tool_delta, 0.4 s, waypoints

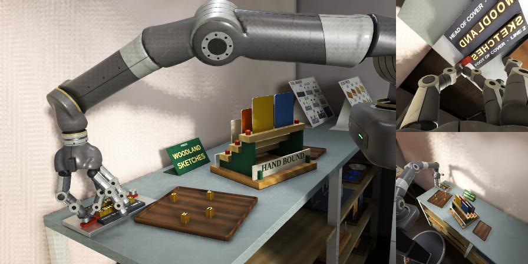R -306 359 801, 2 100 0, 99 -2 11, 0, tips 0 -12 175, 30 98 175, 0 10 178, -30 97 175. Base. Camera 1297, -1 21 98, 100 5 0

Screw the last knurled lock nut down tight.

R500499499499500515515t500492500i500525483m500508500r500526482
